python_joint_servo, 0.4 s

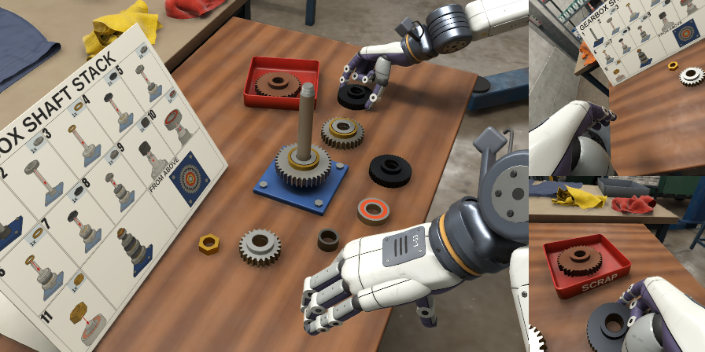R joints 53 85 -73 95 -129 31 -90, 565 -525 750, 36 35 -87, 69 -72 0, 44, tips 15 7 124, 15 87 126, 6 44 68, -10 40 61, -21 39 55. L joints 75 36 -58 115 52 -102 64, 543 121 929, 0 0 -100, -100 0 0, 96, tips 15 12 123, 21 -106 124, 4 -106 125, -13 -107 122, -28 -104 102. Torso joints 547. Base. Camera 600 469 1435, 11 -72 -69, -99 -16 0
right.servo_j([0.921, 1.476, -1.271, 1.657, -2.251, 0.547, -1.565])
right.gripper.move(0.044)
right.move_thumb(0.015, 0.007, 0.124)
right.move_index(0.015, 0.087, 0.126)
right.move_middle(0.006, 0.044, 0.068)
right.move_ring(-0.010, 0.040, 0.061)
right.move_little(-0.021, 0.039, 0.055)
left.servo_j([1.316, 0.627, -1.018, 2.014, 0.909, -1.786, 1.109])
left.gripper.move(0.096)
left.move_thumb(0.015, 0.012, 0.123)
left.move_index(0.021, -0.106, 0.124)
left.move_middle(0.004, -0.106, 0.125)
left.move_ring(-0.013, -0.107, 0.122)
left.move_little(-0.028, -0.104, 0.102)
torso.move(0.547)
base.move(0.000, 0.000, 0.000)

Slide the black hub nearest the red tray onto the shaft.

right.servo_j([0.931, 1.485, -1.263, 1.669, -2.233, 0.563, -1.580])
right.gripper.move(0.029)
right.move_thumb(0.016, 0.034, 0.122)
right.move_index(0.017, 0.059, 0.122)
right.move_middle(0.006, 0.044, 0.064)
right.move_ring(-0.010, 0.041, 0.058)
right.move_little(-0.021, 0.040, 0.052)
left.servo_j([1.316, 0.628, -1.017, 2.016, 0.909, -1.786, 1.109])
